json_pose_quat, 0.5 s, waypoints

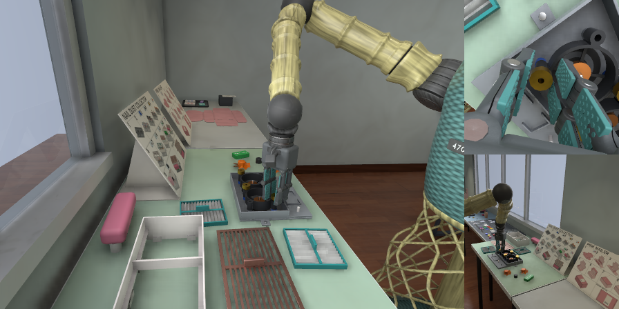R 594 -110 63, 0 0 -100, 63 -78 0, 28. Base. Camera 797 507 426, -12 -92 -36, -99 11 4
{"arm": {"position": [0.594, -0.110, 0.063], "rotation": [0.000, -0.942, -0.335, 0.001], "gripper": 0.028}, "base": [0.000, 0.000, 0.000]}

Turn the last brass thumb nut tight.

{"arm": {"position": [0.593, -0.110, 0.064], "rotation": [0.001, -0.974, -0.228, 0.001], "gripper": 0.018}}
